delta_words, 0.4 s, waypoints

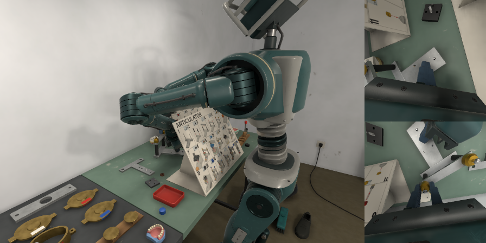R -112 403 1041, 1 100 0, -55 1 -84, 23. L -31 478 960, 13 84 53, 46 42 -78, 0. Base. Camera 510, 0 32 95, 100 1 0

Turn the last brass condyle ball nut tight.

R left 1 down 1 away 1 tipaway 1 cw 48 close 23 L down 8 tipaway 0 B500500500
